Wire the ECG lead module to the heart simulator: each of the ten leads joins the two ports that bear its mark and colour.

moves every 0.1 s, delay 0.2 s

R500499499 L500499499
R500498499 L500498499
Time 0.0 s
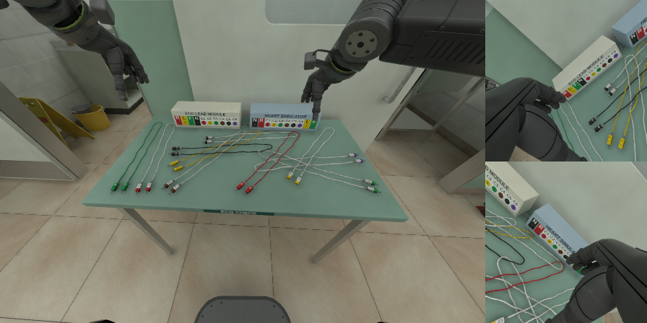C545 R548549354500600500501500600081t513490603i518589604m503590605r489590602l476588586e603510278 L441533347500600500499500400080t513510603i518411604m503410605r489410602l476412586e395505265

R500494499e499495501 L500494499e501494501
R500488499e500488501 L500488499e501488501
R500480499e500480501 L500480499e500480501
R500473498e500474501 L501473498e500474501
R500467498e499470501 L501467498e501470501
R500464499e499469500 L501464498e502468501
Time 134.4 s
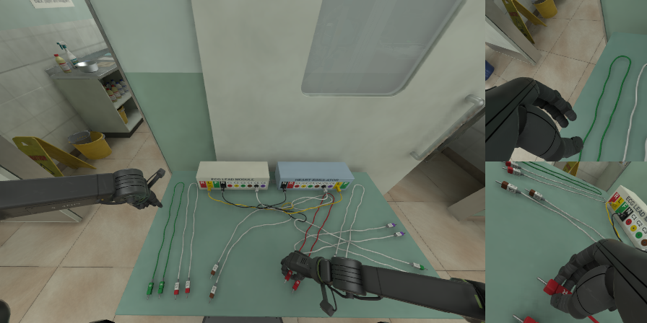C545 R541658280490599488424500565008t513529604i520549605m506549605r492534549l482534544e625579248 L426628328530595500583474451019t512477604i520445605m505445606r492466555l482467550e381547271

R508494524494522498500
R508497524494524498500r500501499l500501499
R508499524494524497500
R508499524494525497500
R508499524494525497500
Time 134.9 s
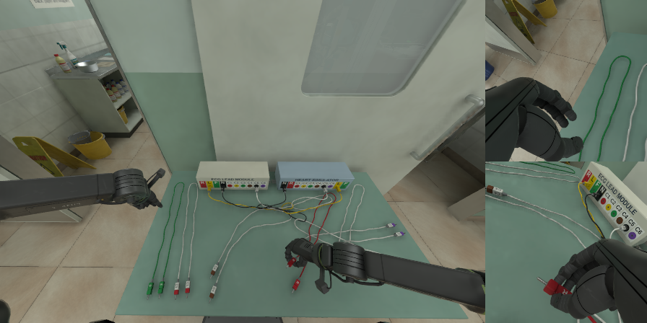C545 R545653289489598483443508582008t513529604i520549605m506549605r491535548l482535543e626577249 L426628328530595500583474451019t512477604i520445605m505445606r492466555l482467550e381547271

R508499524495525498500
R508500523496525498500
R508500522496525497500
R507499521496525497500
R507499521496525497500
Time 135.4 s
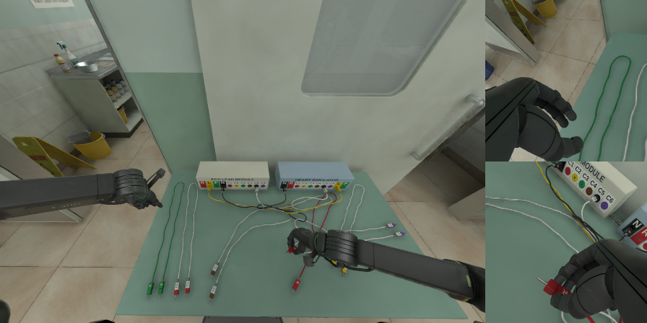C545 R548653298485597479473516595008t513529604i520549605m506549605r491535547l482535542e624581251 L426628328530595500583474451019t512477604i520445605m505445606r492466555l482467550e381547271

R507499521497524498500
R507499521497524498500
R507499521498525498500
R508499521498525497500
R508499522498526497500
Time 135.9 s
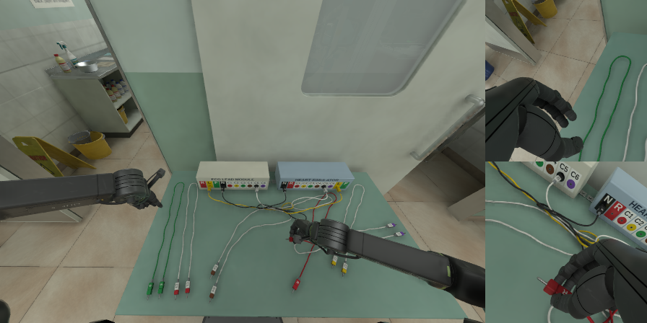C545 R550652307481596479506522597008t513529604i520549605m506549605r491535547l482535542e620586255 L426628327530595500583474451019t512477604i520445605m505445606r492466555l482467550e381547271

R508499521498526497500e487511515
R507499521499526498500e488507518
R507499520499525498500e489503521
R506499520500525498500e490496527
R506499520500525498500e492483536
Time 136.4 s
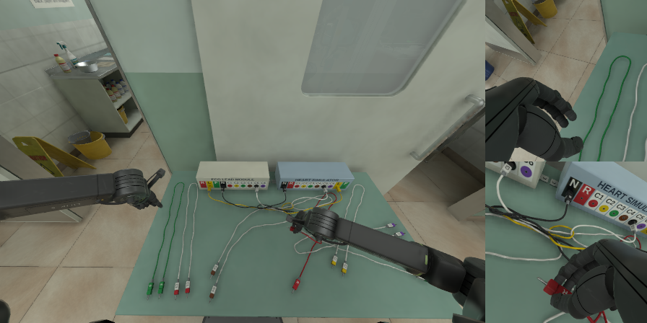C545 R553652315478596483539524589008t513529604i520549605m506549605r491535547l482535542e616591259 L426628327530595500583474451019t512477604i520445605m505445606r492466555l482467550e381547271

R506499520500525498500e492472544
R507499520500525497500e491464548
R508499520501525497500e488463547
R509498520501525497500e485465543
R509498520502526497500e483468539
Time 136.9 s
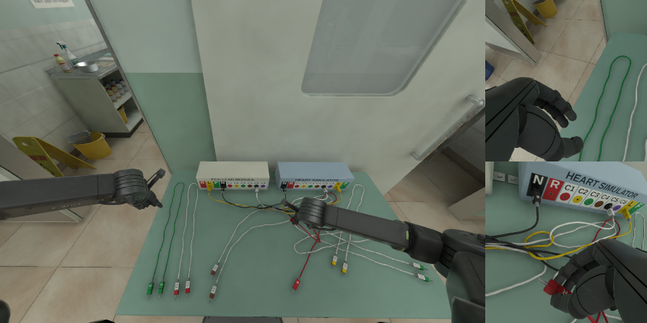C545 R555653323476597491566524571008t513529604i520549605m506549605r491535547l482535542e613585273 L426628327530595500583474451019t512477604i520445605m505445606r492466555l482467550e381548271

R509498520502526497500e481470536
R508498520502526497500e479474533
R507498520503525497500e478479529
R507498519503525497500e477483526
R507498519504525497500e477484524
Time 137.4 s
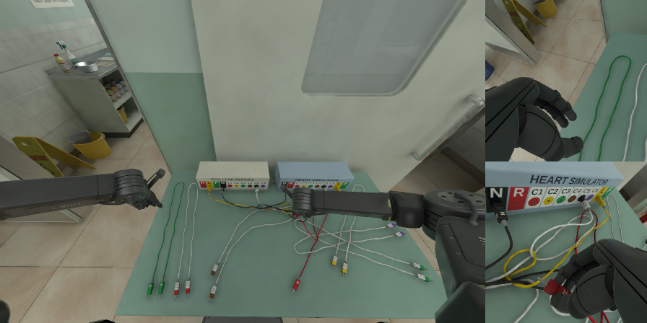C545 R558652332478598502589519542008t513529604i520549605m506549605r491535547l482535542e605571290 L426628327530595500583474451019t512477604i520445605m505445606r492466555l482467550e381547270

R507499519504525497500e476487522
R506503520504523498500e474491521
R505508521503520498500e472494520
R503513521503515498500e472498518
R502517519502510499500e473500516
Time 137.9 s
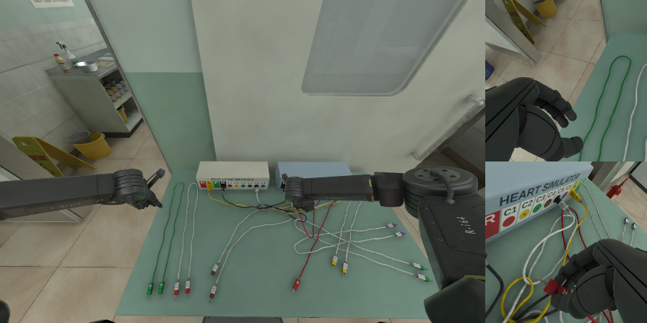C545 R561652340483598512598515515008t513529604i520549605m506549605r491535547l482535542e598566297 L426628327530595500583474451019t512477604i520445605m505445606r492466555l482467550e381547270

R501516516e478500512
R501513511e484501508
R501508506e489501505
hold
hold
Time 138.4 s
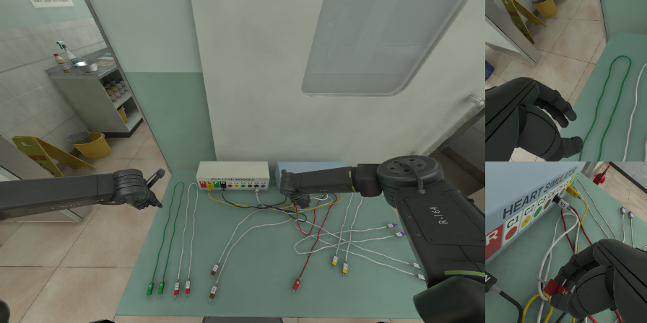C545 R562658347487598516599513501008t513529604i520549605m506549605r491535547l482535542e589566302 L426628327530595500583474451019t512477604i520445605m505445606r492466555l482467550e381547270

hold
hold
R501500504
R501500510
R501502521
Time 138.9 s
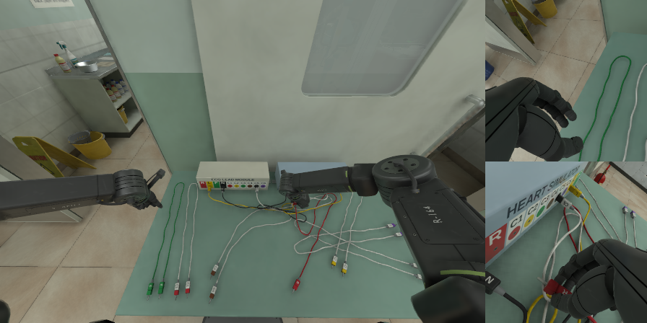C545 R562660348487598516599513501008t513529604i520549605m506549605r491535547l482535542e588566303 L426628327530595500583474451019t512477604i520445605m505445606r492466555l482467550e381548270

R502502529501500500500
R502503532
R502502530
R501501525
R500500519
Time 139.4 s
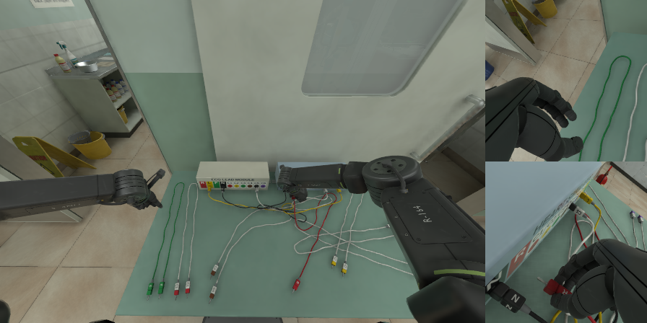C545 R562661357487598516599513501008t513529604i520549605m506549605r491535547l482535542e584568304 L426628327530595500583474451019t512477604i520445605m505445606r492466555l482467550e381548270

R501499513
R501499508
hold
hold
hold
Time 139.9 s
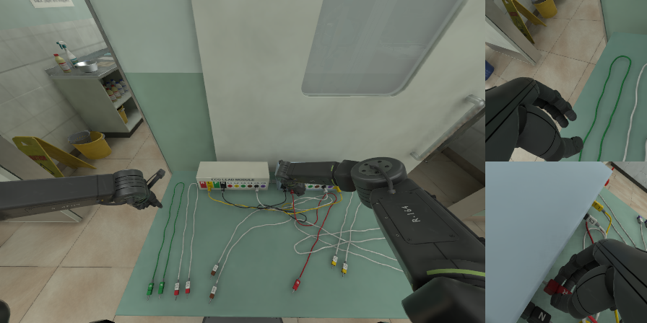C545 R563661364487598517599513501008t513529604i520549605m506549605r491535547l482535542e579570305 L426628327530595500583474451019t512477604i520445605m505445606r492466555l482467550e381548270

hold
R500499500500502500500t504529485i497486494m499485492l500499501
R500499501500504500500t507542472i496478489m498478486r500500501
R499499503499506500500t508544468i495477487m497476484r500501500
R499499504499506500500i495476487m495475484
R499499505499506500500m497475484
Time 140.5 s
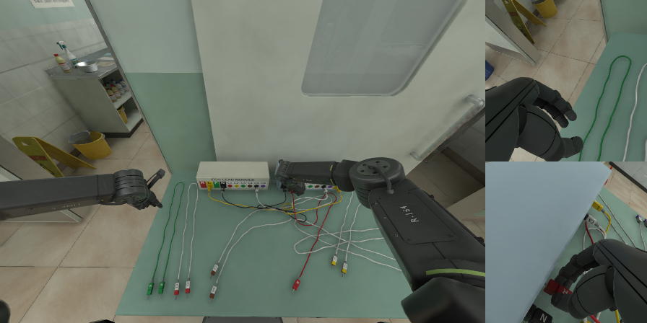C545 R563661364487598517599513499007t512530604i519549605m508549605r491535547l481535543e578571306 L426628327530595500583474451019t512477604i520445605m505445606r492466555l482467550e381548270

R499500506499506500500l500501500
R499499506500506500500
R499499507500505500500
R499499508
R499500509
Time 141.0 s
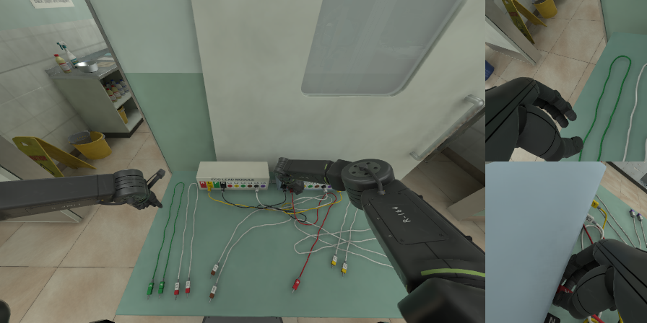C545 R562661366489598516599513491006t511530604i521549605m505549605r492536547l481535543e574572307 L426628327530595501583474451019t512477604i520445605m505445606r492466555l482467550e381548271

hold
hold
hold
hold
R500499502t509535479i496482491m499479488
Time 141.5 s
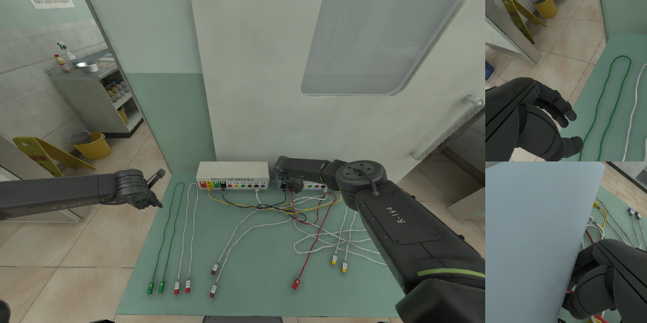C545 R562661368489598516598513488006t510531603i521548605m505550606r492536547l481535543e572574307 L426628328530595501583474451019t512477604i520445605m505445606r492466555l482467550e381548271

R500499500t503513496i498494498m499492497
R500500498501498500500t500499500i501500500m501500500
R500500496501496500500t501499500i502501500m501501500
R500500496501494500500t501498500i501501500m501501500
R501499497501493500500t501498499i500502499m500502499
R501496496501494500500t501494500i500505500m500505499r500499501l500500501
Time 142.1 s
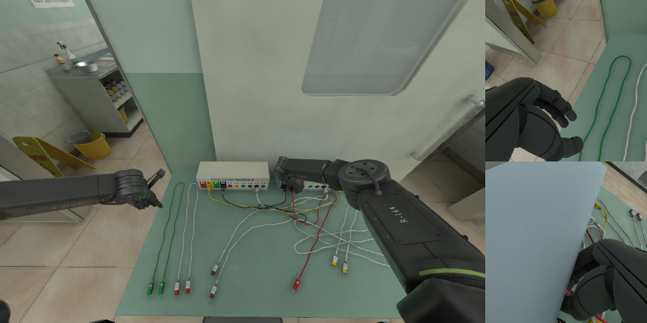C545 R562661367489598516599513491010t509529604i521551606m506552606r492536547l481535543e573573306 L426628327530595500583474451019t512477604i520445605m505445606r492466555l482467550e381548270

R502491494501495500500i500505500r500500503
R502483485501496501500t502496501m500502500r500499504l501499503
R502475474501496501500t502499501i499500500r500497504l501498505
R502470460r500498504
R500468452500498500500m500499500r500499504e534464492
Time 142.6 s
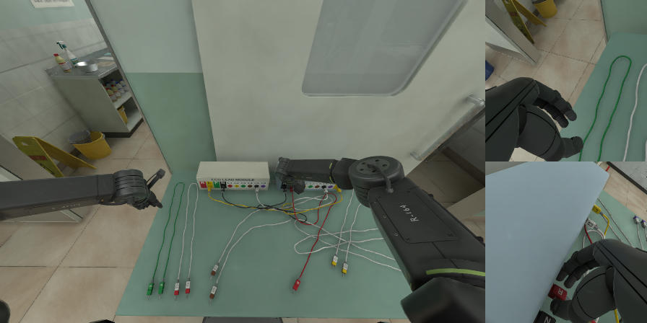C545 R563658364488598517599513498021t511523604i521557605m506557606r492536550l481535545e578570306 L426628327530595500583474451019t512477604i520445605m505445606r492466555l482467550e381548270

R499473455e524466494
R499480464r500500502l500500501e515474496
R500488477e507484498
hold
hold
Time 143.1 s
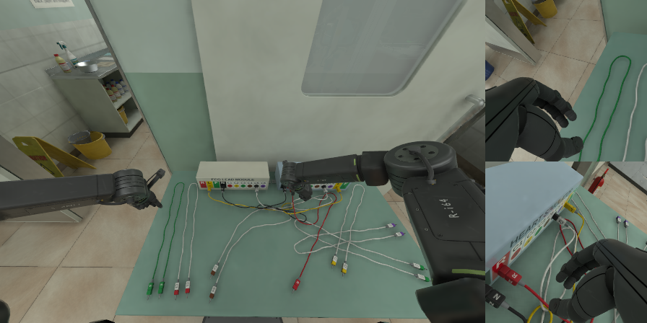C545 R562648350487598518599513501019t512523605i520555605m505555606r492534555l482533549e590557304 L426628327530595500583474451019t512477604i520445605m505445606r492466555l482467550e381547270

R501499498500500500500
hold
hold
R502498496500498501500 L503500498500498499500
R505495493500496501500 L507500496500496499500
R512489487499492502500 L514502494500492497500
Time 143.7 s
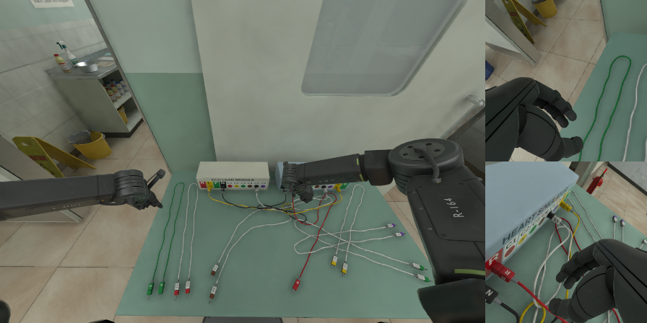C545 R562647348487598517599513501019t512523605i520555605m505555606r492534555l482533549e591556303 L426629327530595500583474451019t512477604i520445605m505445606r492466555l482467550e381548270

R518483481499488503500 L522503491500487496500
R525477473499483504500 L530505487500482494500
R529472467498479505500 L536505485499478493500
R532470464498476506500 L539506483499476493500
R531469463497476506500e554485443 L540506483498475493500
